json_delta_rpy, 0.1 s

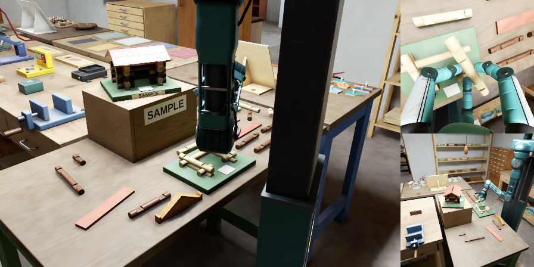R 181 -298 110, -2 -34 -94, -90 -41 17, 24, tips 0 -19 151, 20 12 152, -16 9 151. Base. Camera -189 755 648, 34 -83 -44, -92 -38 1

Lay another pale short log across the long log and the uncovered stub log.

{"arm": {"position": {"x": -1.9, "y": -0.2, "z": -10.7}, "rotation": {"roll": 4.6, "pitch": -0.7, "yaw": -3.7}, "grip": 0.06}}
